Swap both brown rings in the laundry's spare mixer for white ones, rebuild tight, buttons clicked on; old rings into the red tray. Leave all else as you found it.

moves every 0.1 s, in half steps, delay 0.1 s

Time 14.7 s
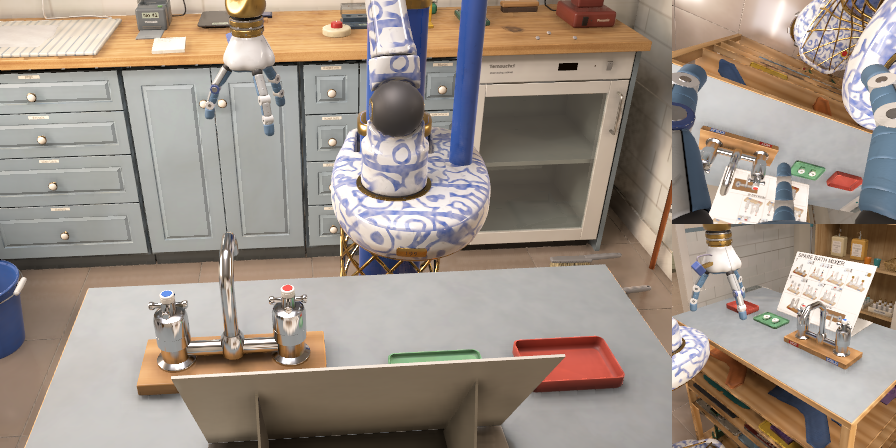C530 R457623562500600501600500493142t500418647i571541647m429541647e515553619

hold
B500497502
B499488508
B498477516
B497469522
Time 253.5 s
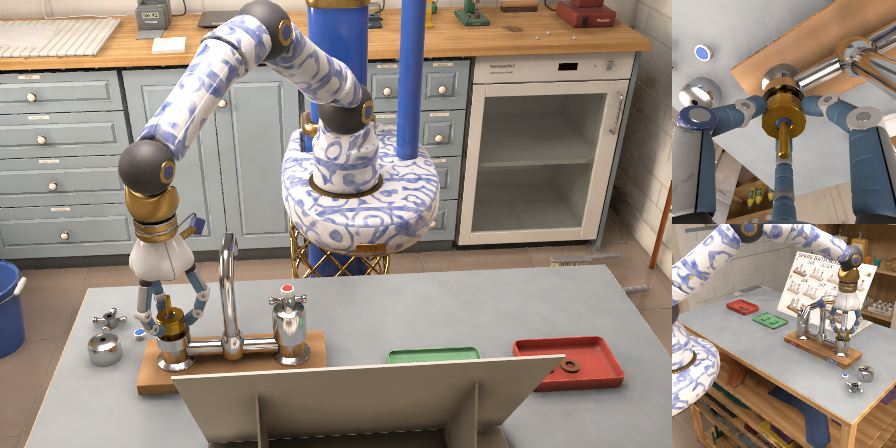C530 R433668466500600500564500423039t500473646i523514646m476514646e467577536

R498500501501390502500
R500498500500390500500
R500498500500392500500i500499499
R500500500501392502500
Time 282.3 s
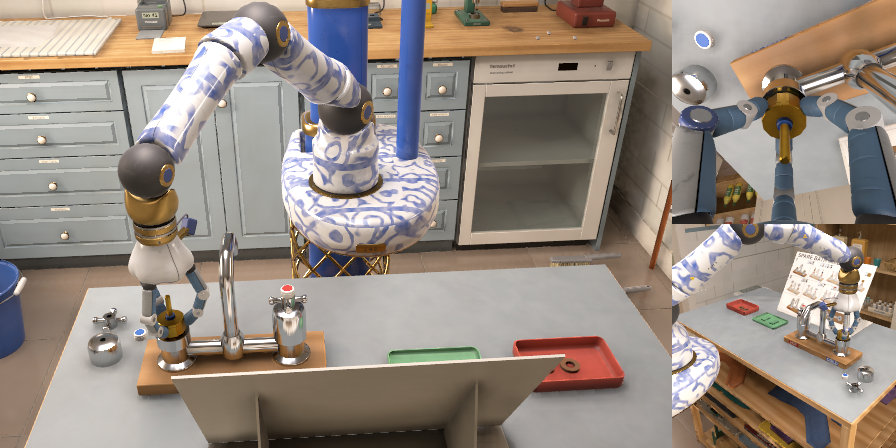C530 R433669466500600500569500427034t500475645i522512645m478513645e466577535

R500498500500510500500t500499500i500501500m500501500
R500500500500472500500i501501500m499501500
R500500500500444500500t500499500i501501500m499501500
R500500500500434500500
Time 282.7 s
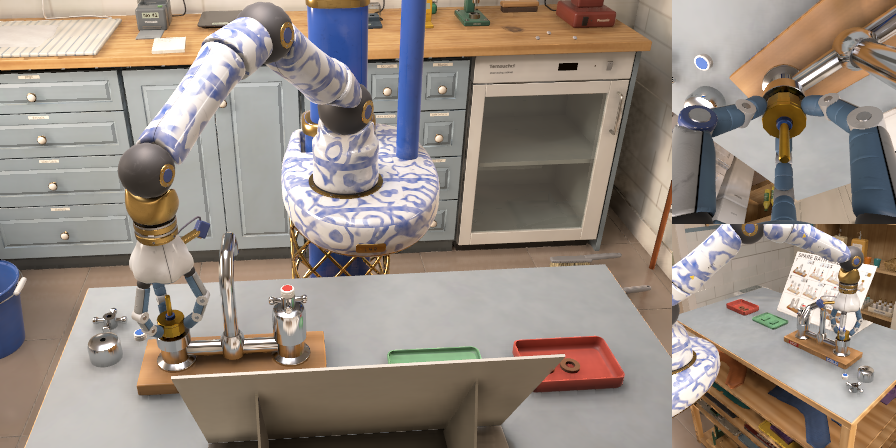C530 R433668466500600500552500414038t500473646i523514646m477513646e467577535

R500498500500436500500t500502500i496497499m504498499
R500498500500456500500t500513495i482489492m518490492
R501500502498480501500t500523490i471483483m529483483
R501500502498502501500t500524488i469482480m531483480
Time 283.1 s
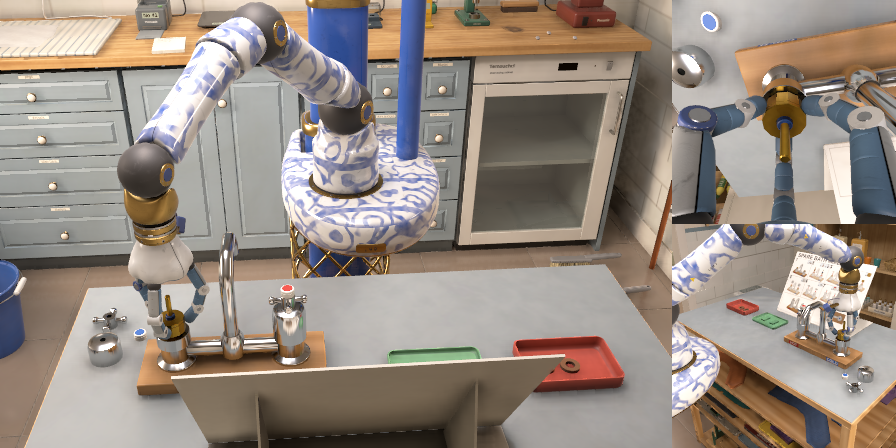C530 R433668466500600500583500444036t500474646i523513646m477513646e464578536

R500498500500520500500t500521490i474484484m528486484
R500498500502536499500t500518492i477486487m525487486
R500498500500546500500t500513494i483490491m518490491
R500498500500530500500t500505499i493497498m506496498
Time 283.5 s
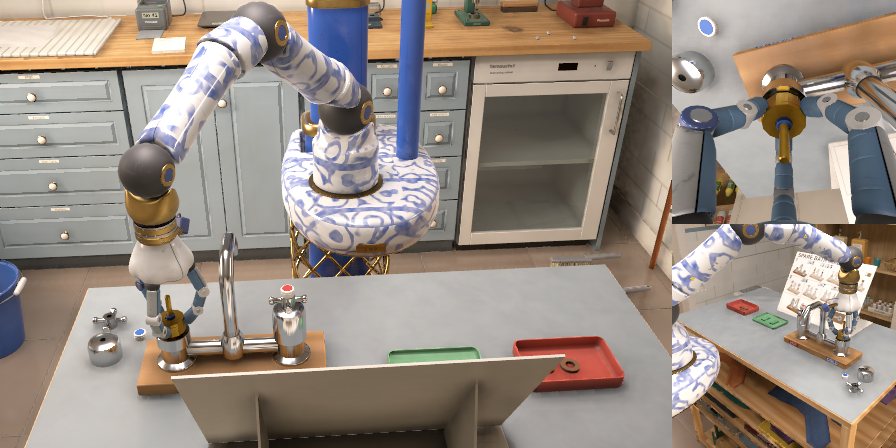C530 R433669466500600500578500438034t500475645i522513645m478512645e465577536

R500498500500502500500t500499500i500501500m499500500
R501500502500456500500t500499500i500501500
R501500502500416500500t500499500i501501500m499501500
R498500501501398502500
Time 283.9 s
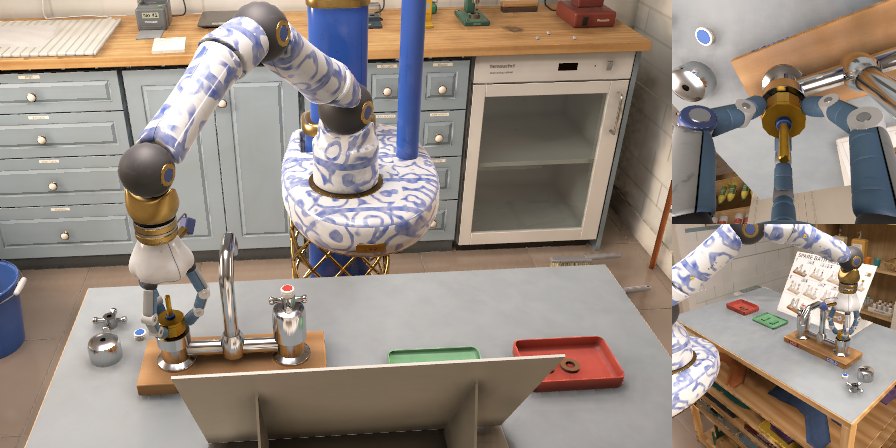C530 R433668466500600500576500435038t500473646i523514646m476512646e465577536

R498500501501396502500t500500499
R500500500500396500500i500499499m501500499
R500500500500396500500
R498500501498394501500
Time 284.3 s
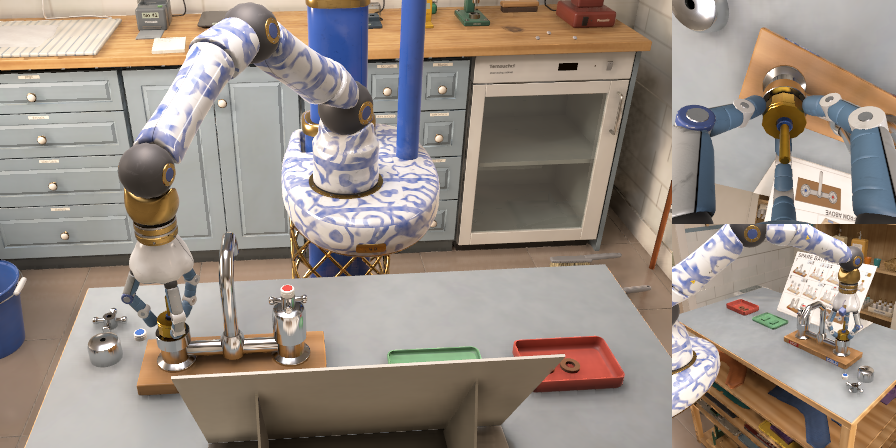C530 R433669466500600500600500508040t500472645i524515646m475513646e461578538

R500498500498404501500
R500498500500440500500
R500500500500480500500
hold
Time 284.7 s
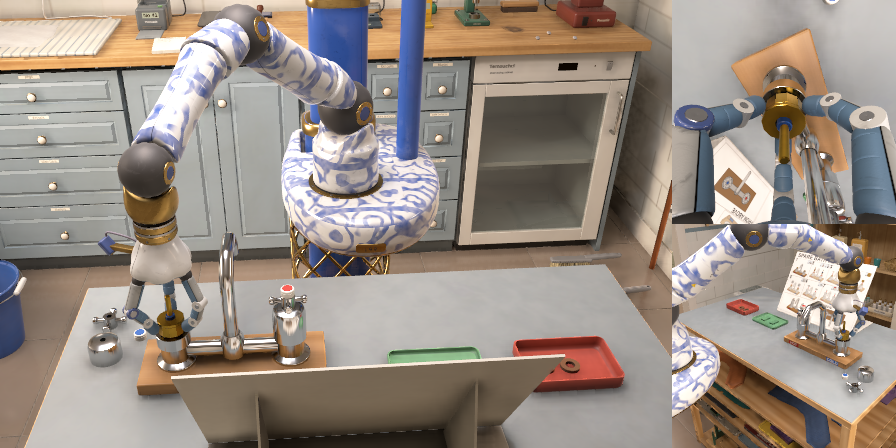C530 R433668466500600500575500566040t500472645i524514645m475513645e457579540

Rm501500500
hold
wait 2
R498502501
hold
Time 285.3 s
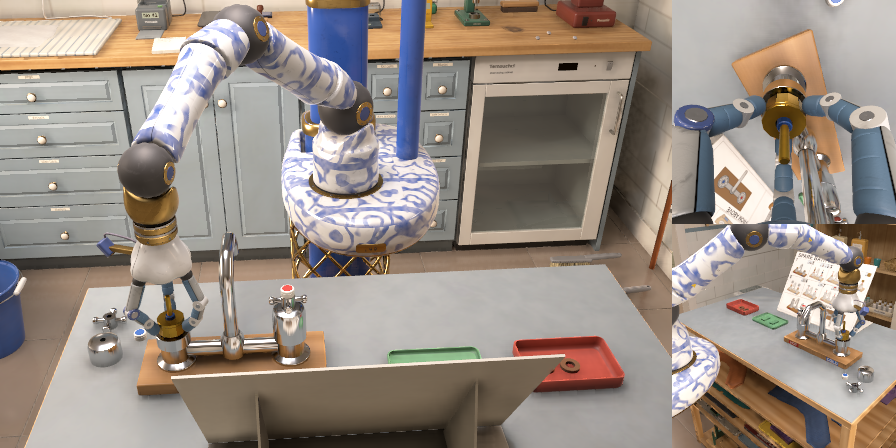C530 R433669466500600500573500568040t500472645i524514645m475514645e457579540

Rm501499500
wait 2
R500500500500492500500m502499500
R500500500500486500500t500499502i501500502m499501501
R500500500500490500500t500501502i499499502
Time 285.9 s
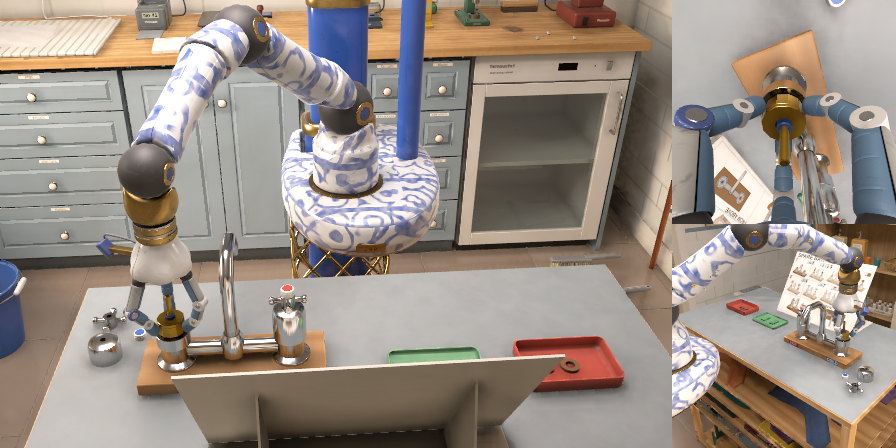C530 R433669466500600500571500570040t500472645i524514645m475514646e457580540

Ri498499501e493502503
Rt500504500i496498500m499501500
Rt500503499i496497499m505498499
Rt500513495i484491493m517490493
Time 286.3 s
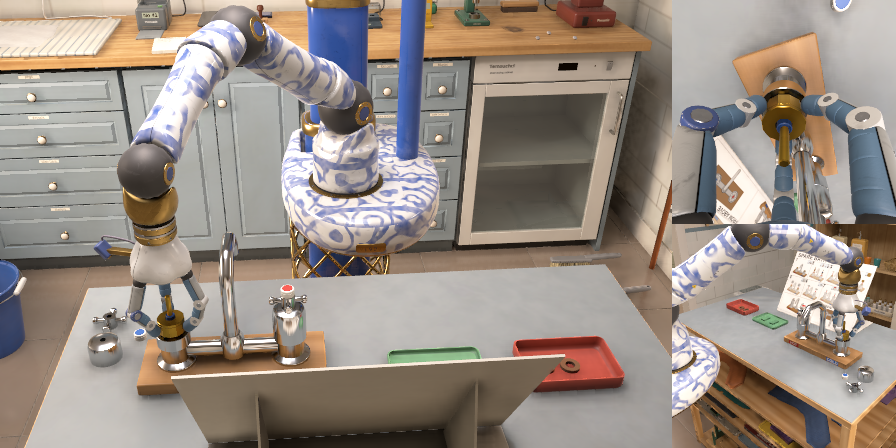C530 R433669466500600500568500573039t500473647i523513647m474515647e456580541

Rt500515494i481489490m521488491
Rt500518492i478487487m522487489
R500498500500508500500t500520490i475486485m525486486
R500498500500544500500t500521490i474485484m526485485
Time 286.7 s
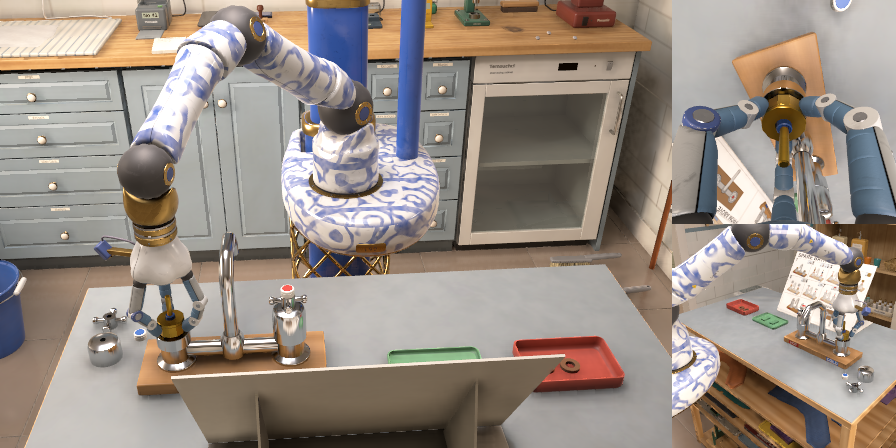C530 R433669466500600500569500573034t500475646i521512646m477513646e456580540

R501498502500582500500i474486485m525485486
R501498502500602500500t500521490i472484483m527483484
R502498499500604500500t500524487i469483479m530481480
R502498499500594500500t500527485i466481475m533480477
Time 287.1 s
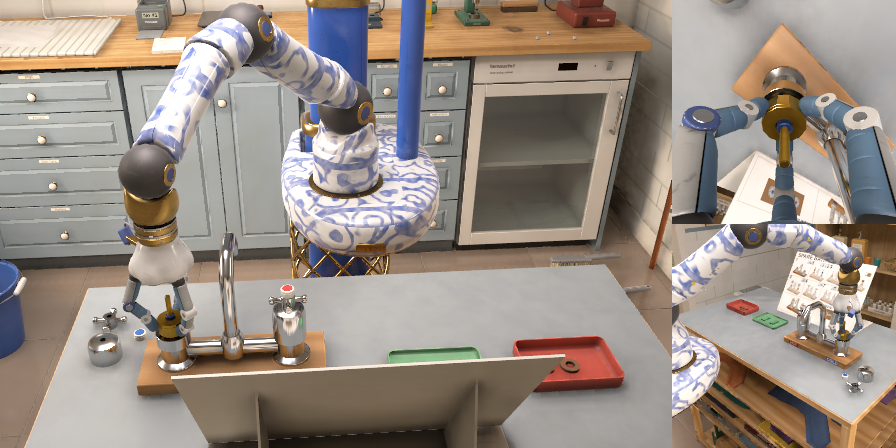C530 R433669466500600500596500529034t500476646i521512646m478514646e459579539

R500496500499580498500t500526486i466482477m531480479
R500496500499566498500t500523488i469485480m527481482
R500496500500554500500t500524487i467485479m527479481
R500496500500546500500t500527485i463484475m530477478
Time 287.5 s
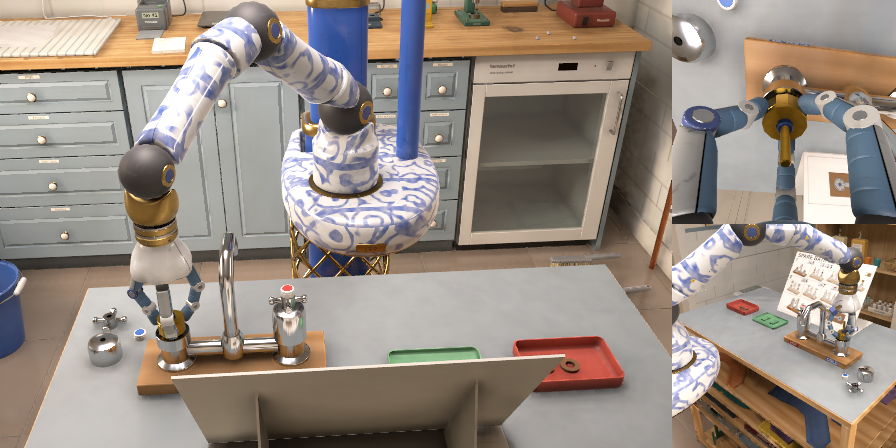C530 R433669466500600500595500467034t500476645i523510646m480515645e462578537

R501496502500540500500t500529484i461484473m531475476
R501496502500532500500m530475476
R501496502499526498500i461486474
R501496502499522498500t500528485m528474477
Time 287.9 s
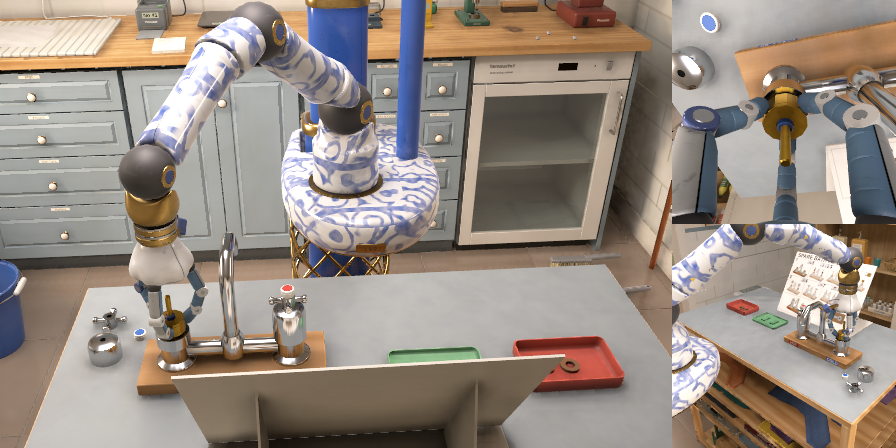C530 R433669466499600500581500441033t500476645i524509646m481516645e464577536

R503496501500520500500
R503496501500520500500i460488474m527472477
R503496501500516500500
R503496501500510500500t501527485i460489475m526471478
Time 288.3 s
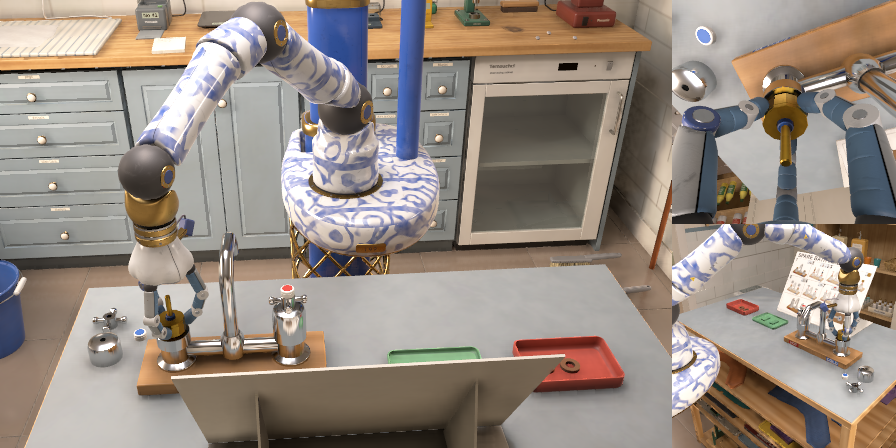C530 R432669466500600500571500430034t500476646i524508646m481516645e465577536

hold
Rt501527485i459490474m525470477
hold
Rt501521490i467489481m523477483
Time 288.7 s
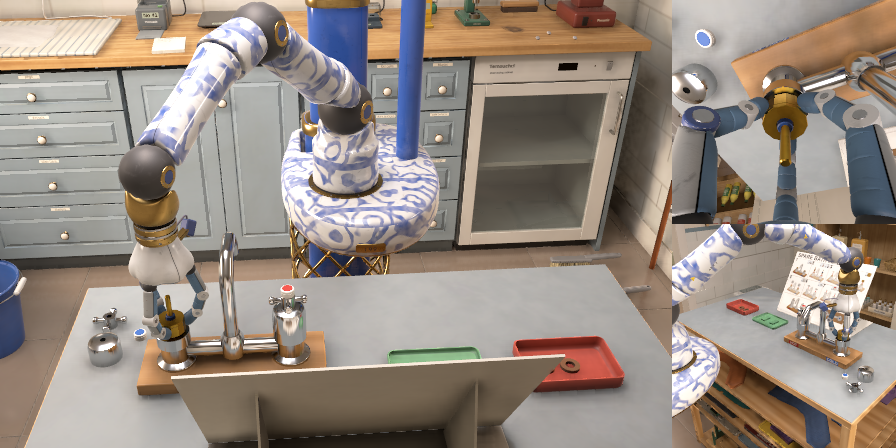C530 R433669466500600500570500428034t500476646i524509646m481516645e465577536

R501496502499496498500t500508497i488497496m508492496
R501496502500490500500t500499500i501500500m500501500
R501496502500492500500t500499500m499501500
Rt500498500i501500500m499501500
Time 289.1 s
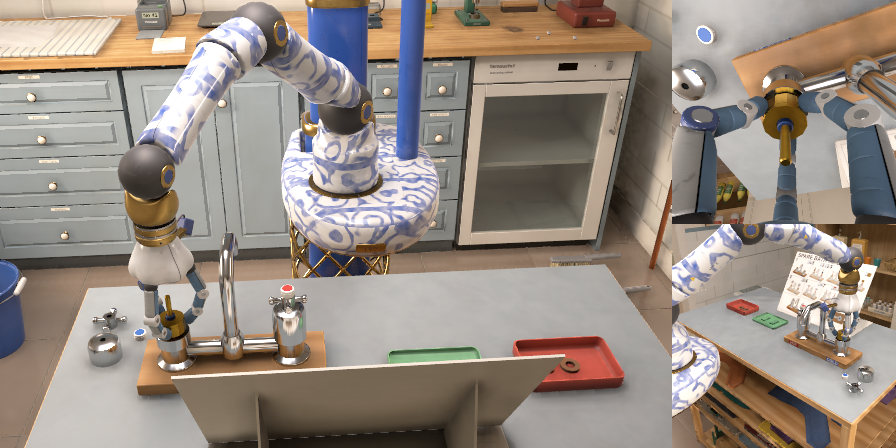C530 R433669466500600500573500432036t500475646i525509646m480517646e465577536

Rt500498500i501501500m499501500
Rt500498500i502501500m499501500
Rm499501499
R500494500t500497500i504503500m497501500
R500478500t500491500i507507500m491502500
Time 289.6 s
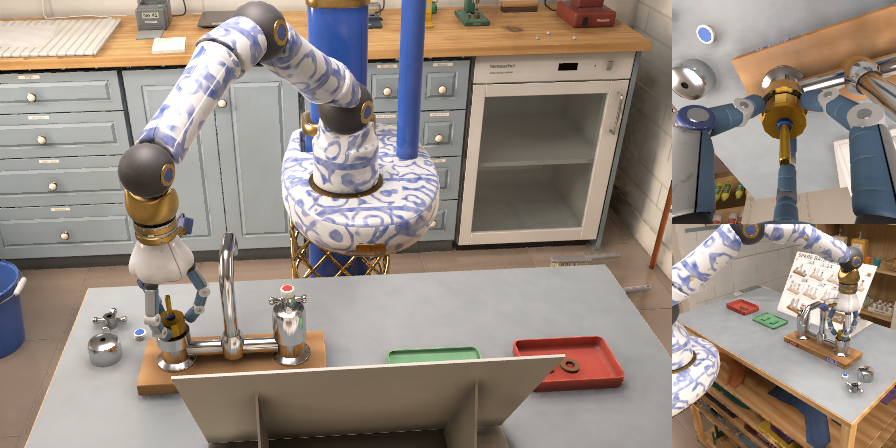C530 R433669467500600500574500432042t500471646i527510646m477519646e465577536

R500456500i506507500m491501501
R501434502i504506500m492501500
R501426502t500497500m496500500
R496436502500498500500m498500500
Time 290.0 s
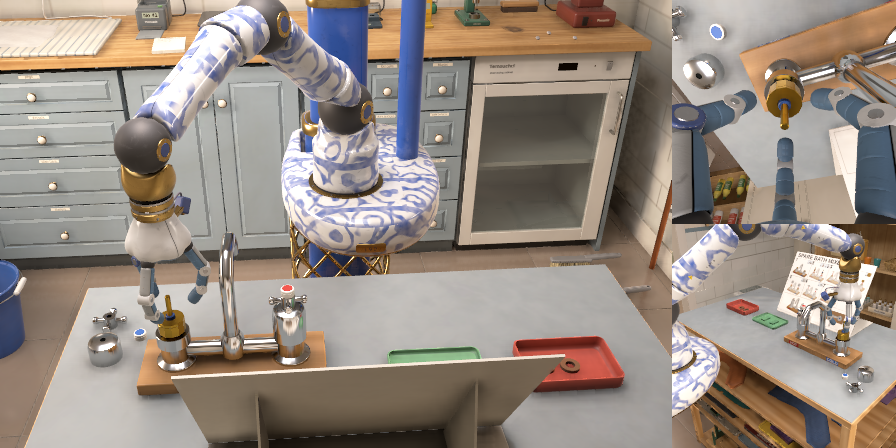C530 R433660467500600500574500432058t500463646i533517646m469520646e466575538

R486462504500496500500i500501500
R467490509500494500500
R447518514500490500500
R430542520500486500500
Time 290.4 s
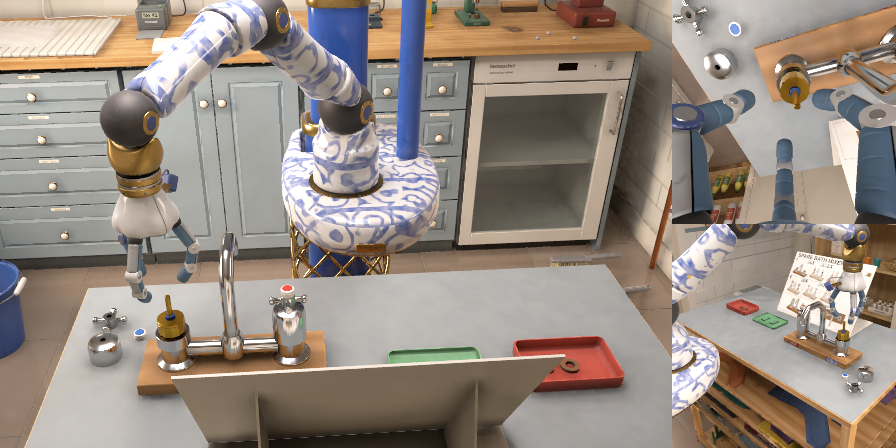C530 R428651468500600500576500435060t500462646i533519646m467520646e465573540

R422558521500482500500
R422566521500480500500
R425572520501482502500
R433576518499482503500
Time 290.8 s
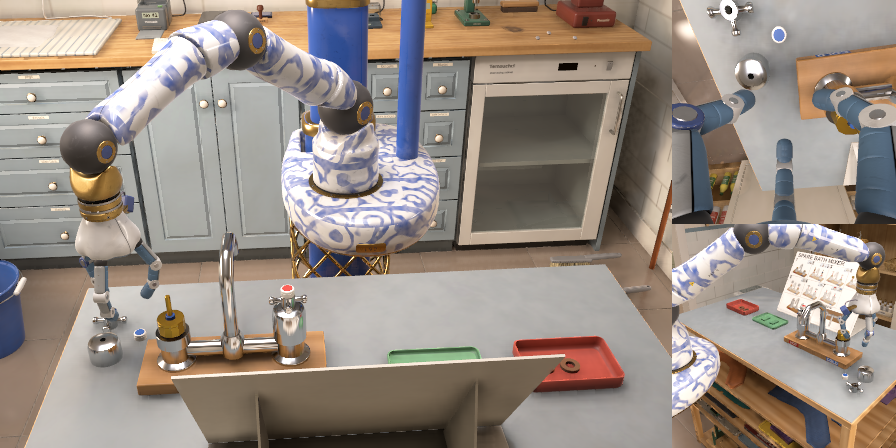C530 R411664473501600500584499446060t500462646i533519646m467520646e456581539

R448572516499484503500
R469554510498490501500
R488536503500494500500
hold
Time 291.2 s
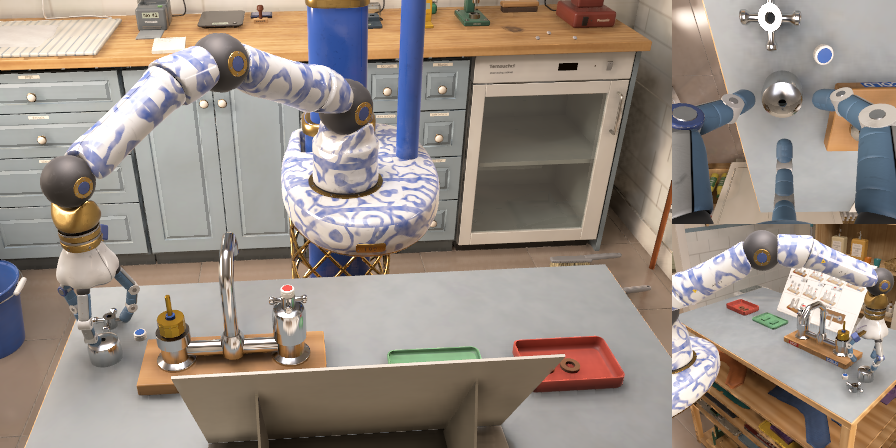C530 R402677475501600500589499455060t500462646i533519646m467520646e448590538

R499504498
R500500500
hold
R500504500
R500518500
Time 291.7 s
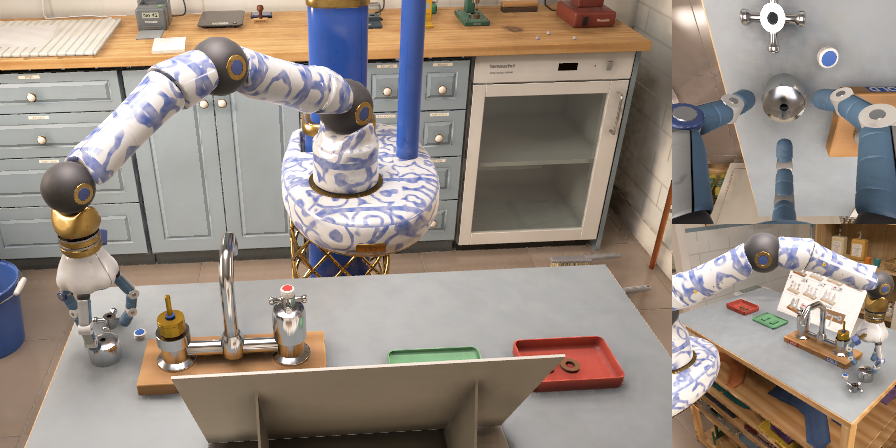C530 R401680475500600500590500456060t500462646i533519646m467520646e448592538

R500532500t500503500i496498500m503498500
R500536500t500504500m503497500
R500530500i496498500m503497500
R500516500t500504500i496498500m503498500
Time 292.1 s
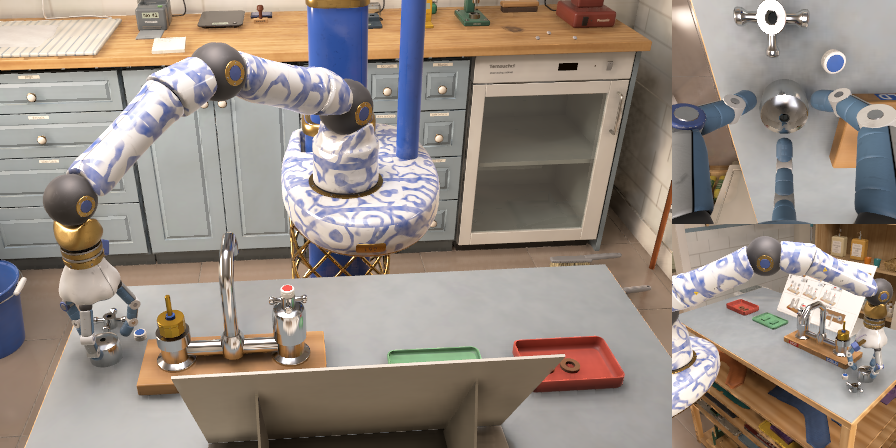C530 R401685475500600500590500456056t500464646i531518646m469518646e447594537

Rt500501500i498499500m501500500
Rt500510498i486492496m513493496
Rt500520493i474485487m526485488
Rt500524490i470483483m530483484
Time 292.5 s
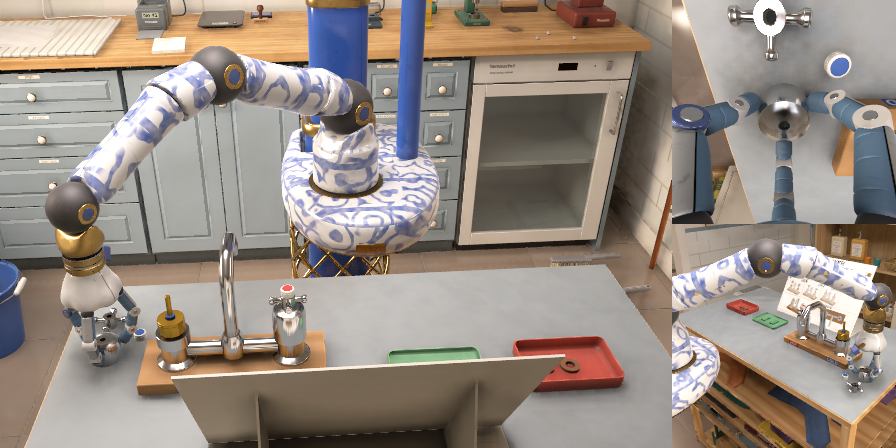C530 R401688475500600500590500456048t500468646i528516646m472516646e446595537

Rt500520492i474486486m526486487
R502494499t500515494i480489491m521489491
R502480499t500513495i481490492m519490492
R504460500t500512496i482491493m518491493
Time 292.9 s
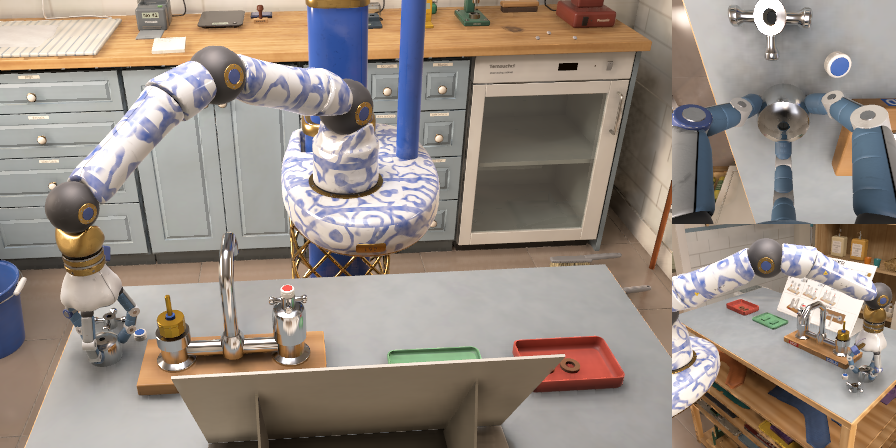C530 R401687475500600500590500456045t500469645i526514646m473515646e446595537

R510438498i483491493
R520420495
R534412493500500500500
R548412489i483492493m517491493
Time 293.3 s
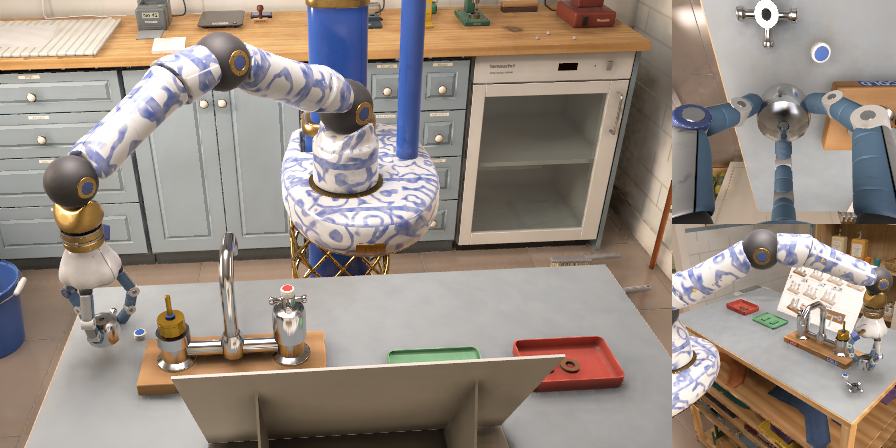C530 R404674475500600500590500455046t500469646i527514646m473515646e449589538

R559416485t500512496
R567422482
R573428481
R575440480
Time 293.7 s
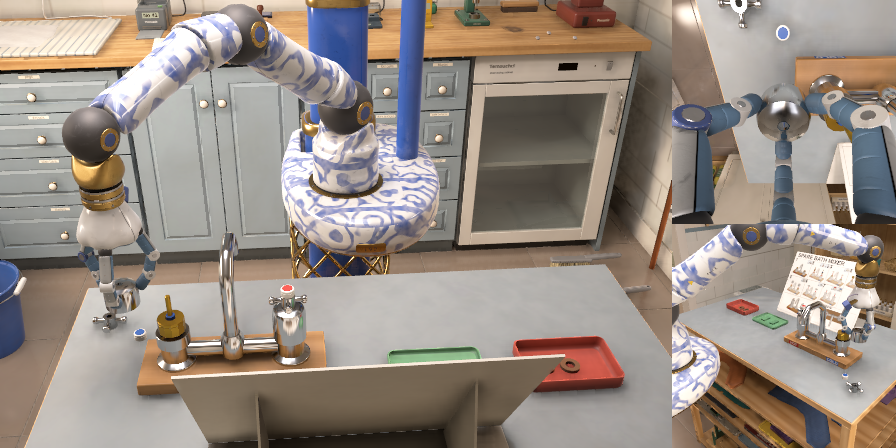C530 R416656471500600500590500455046t500469646i527515646m473515646e458578540

R568458481
R557480484
R537504489m518493494
R518524496
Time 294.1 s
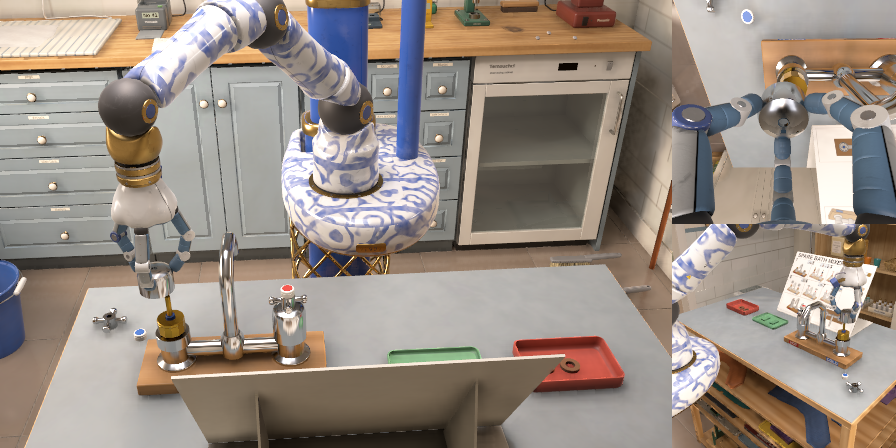C530 R431646467500600500589500455046t500469646i527515646m472514646e465573541

R505544497
R502550499
R500538500
R500522500t500510497i484493494m517494494
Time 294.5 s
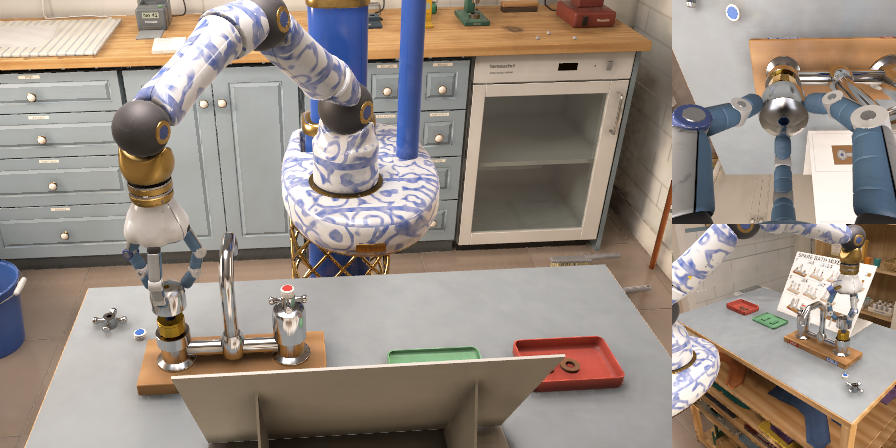C530 R433654467500600500590500455046t500469646i527515646m472514646e465574539

R500516500
R500514500
Rm517495494
hold
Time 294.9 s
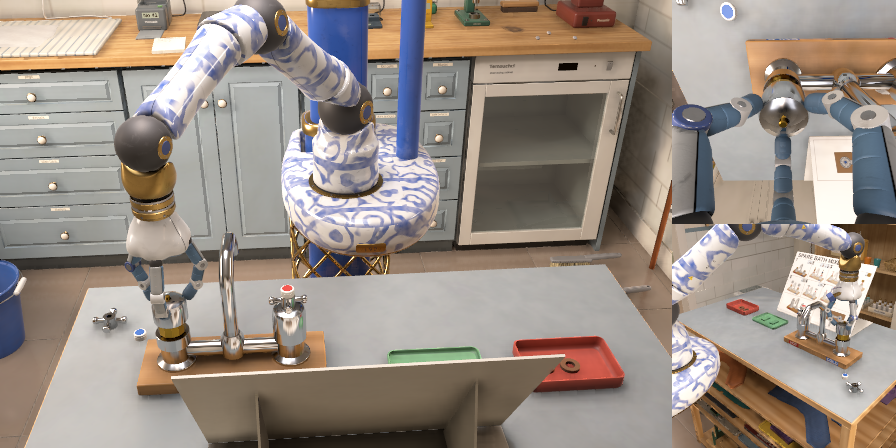C530 R433659467500600500590500455046t500469646i527515646m472515646e465575539

hold
R500514500i484493494
R500528500
R500532500
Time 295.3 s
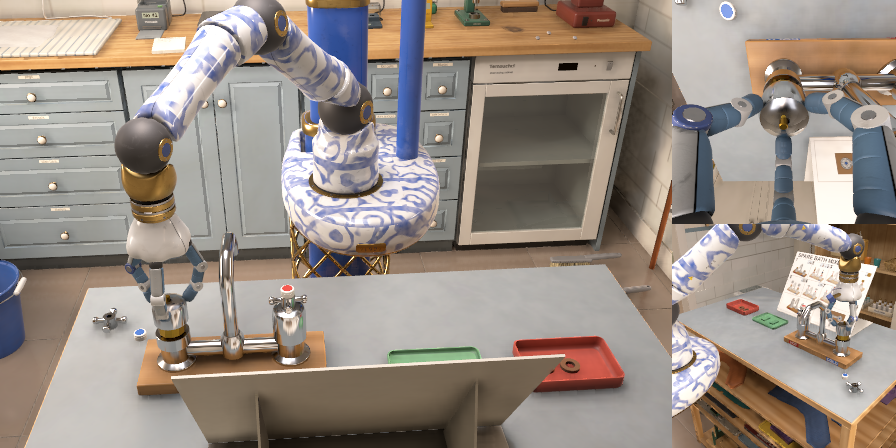C530 R433661467500600500590500455046t500470646i527515646m473515646e465575538

R500530500t500507498i488495496m512496496
R501518502t500502499i496498499m504498499
R500510500500498500500t500499500i500500501m499500500
Rt500498500i501501500m499500500
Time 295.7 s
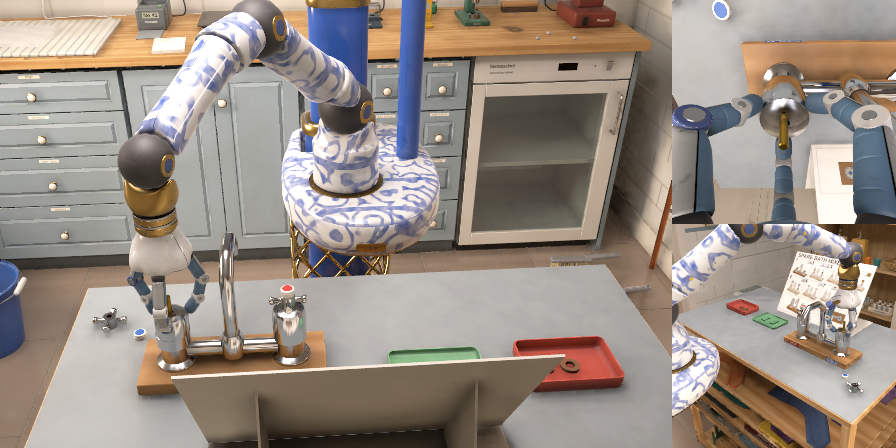C530 R433665467500600500590500455046t500470645i527515646m472516646e464576537

Rt500498500i501501500m499501500
Rt500498500i502501499m498501500
hold
R500496500t500498500i502501500m498502500
R501482502t500492501i507505501m493504501
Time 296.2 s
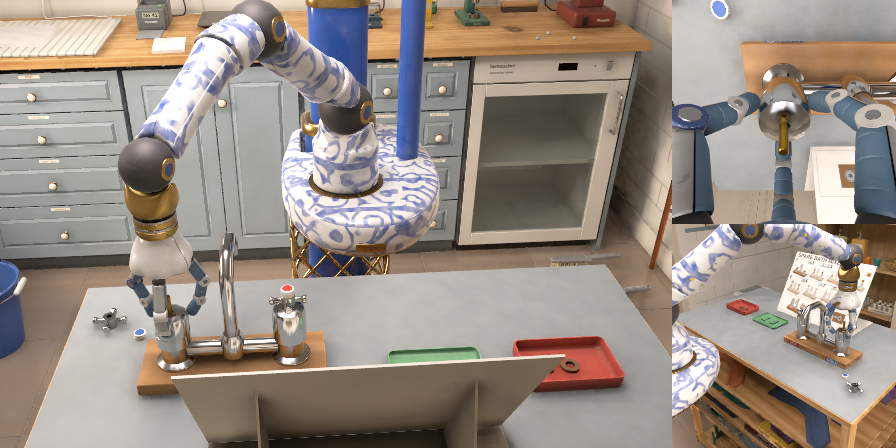C530 R433667466500600500590500456052t500466646i530516646m470517646e464577537

R501464502t500489501i509506501m491506501
R500444500
R500430500t500494500i505503500
R497440504
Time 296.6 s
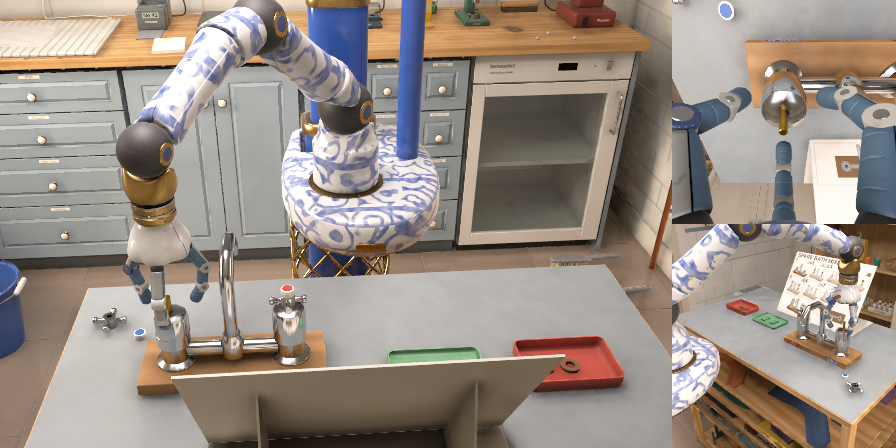C530 R433659467500600500590500456071t500456647i538521647m462522647e465574539

R490464511
R473490524
R455512536
R440530550
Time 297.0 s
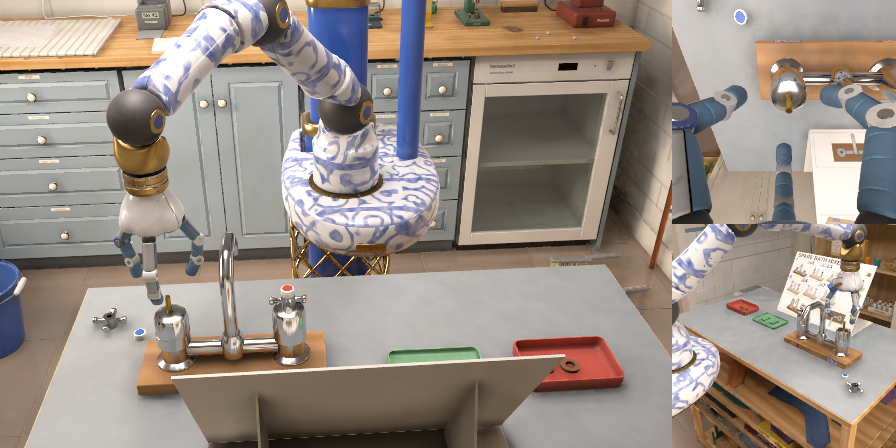C530 R431650468500600500590500456075t500454646i540523647m460523647e465572542

R432544558
R431552559
R431556559
R432562556
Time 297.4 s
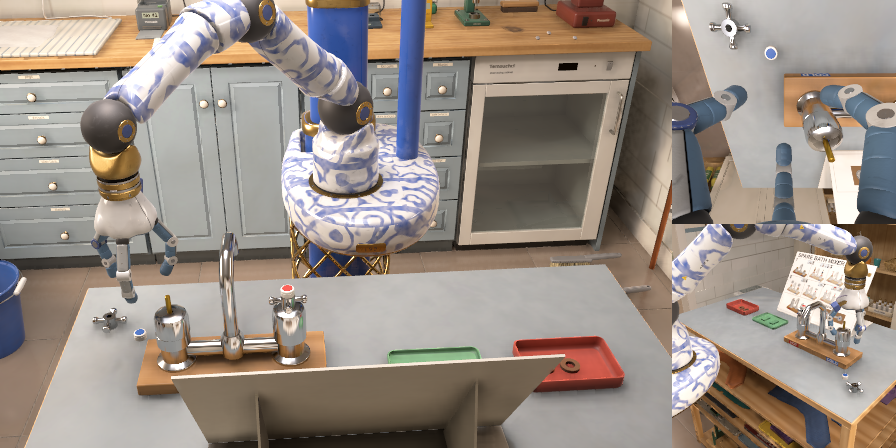C530 R418658479500600500590500456076t500454646i540523647m460523647e459572547

R435564555
R443564549
R452566543
R466554527
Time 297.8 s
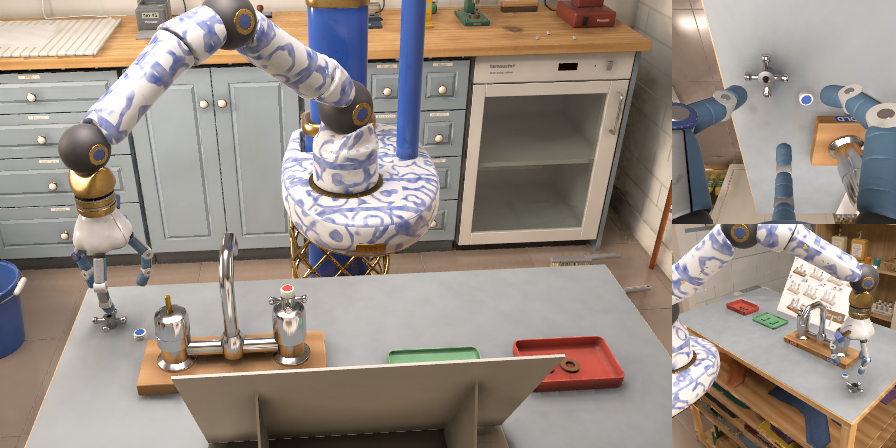C530 R402674493501600500590499456076t500454646i540523647m460523647e450577550

R482540513
R495520504
hold
hold
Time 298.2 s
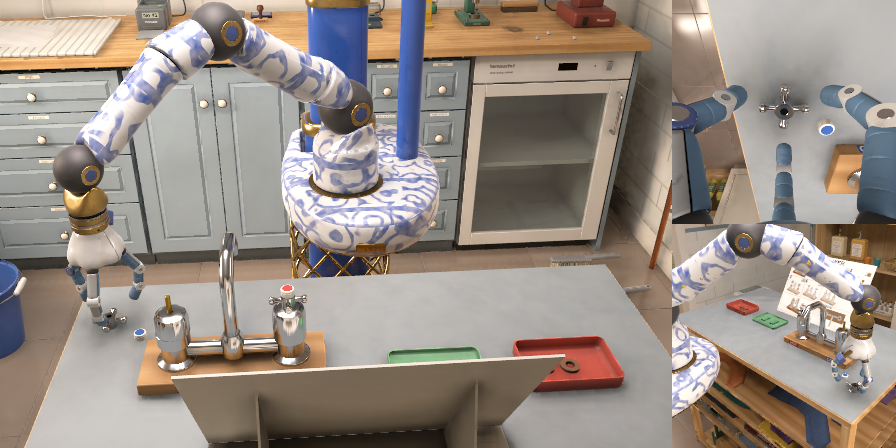C530 R398683497501600500590499456076t500454646i540523647m460523647e446581550

hold
R502512499500504500500
R502526499500508500500t500503500i497499500m503499500
R500530500500508500500t500508500i493496500m507496500
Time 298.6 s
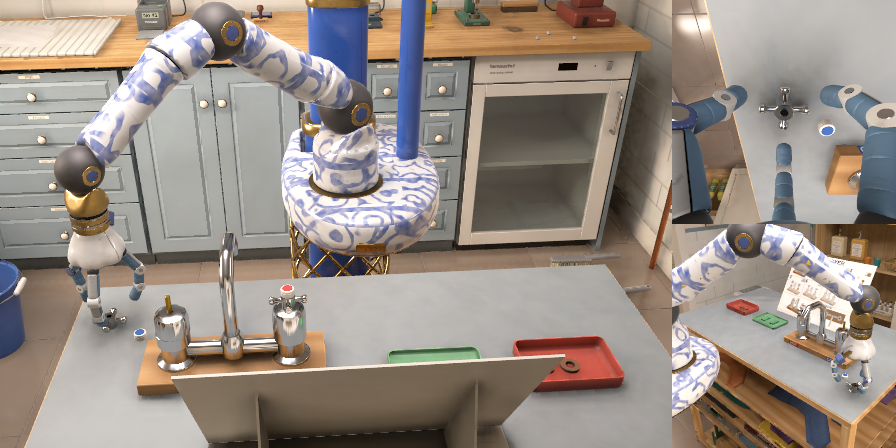C530 R398684497500600500589500455076t500454646i540523647m460523647e446581550

R500526500t500512500i490494500m511494500
R500516500500502500500t500512500i490494500m511494500
Rt500512500i489494500m499501500
Rt500512500i489494500
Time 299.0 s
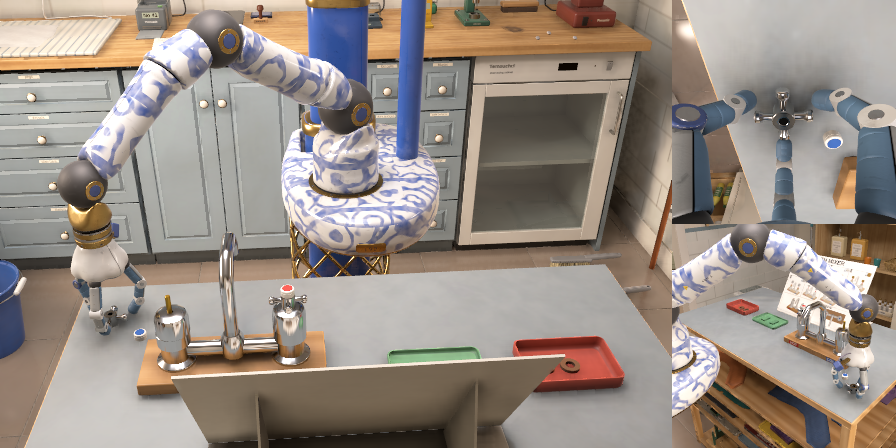C530 R398689497500600500588500452055t500465647i531518647m469518647e445583548

Rt500512500i489494500
Rm501499500
Rt500504498i493496497m513492497
Rt500508496i488493494m521488495
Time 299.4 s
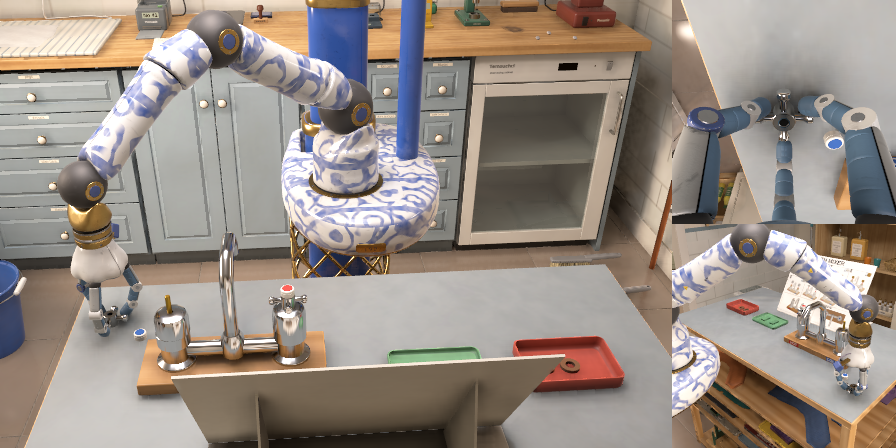C530 R398689497500600500588500452040t500479647i520511647m465520647e445583548

Rt500505497i493496496m515491496
Rt500506498i493498497m514492496
Rt500506498i492498497m515491495
Rt500507497i491498496m516490494
